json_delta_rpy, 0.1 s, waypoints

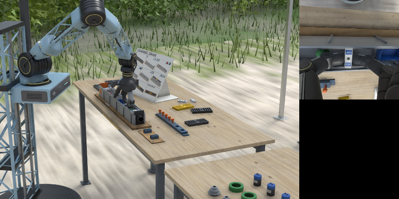R 510 204 64, -5 10 -99, -51 85 11, 15, tips 0 -22 157, 30 125 157, 0 17 160, -30 126 156. Base. Camera 1034 -2410 925, -14 94 -30, 99 15 0

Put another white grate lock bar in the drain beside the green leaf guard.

{"arm": {"position": {"x": 8.4, "y": 11.4, "z": 30.0}, "rotation": {"roll": 0.4, "pitch": 0.2, "yaw": -0.2}, "grip": 0.25, "thumb": {"thumb_x": 0.0, "thumb_y": -12.0, "thumb_z": 1.0}, "index": {"index_x": 0.0, "index_y": 0.2, "index_z": -0.2}, "middle": {"middle_x": 0.0, "middle_y": 12.8, "middle_z": -0.1}, "ring": {"ring_x": 0.0, "ring_y": -1.0, "ring_z": 1.0}}}
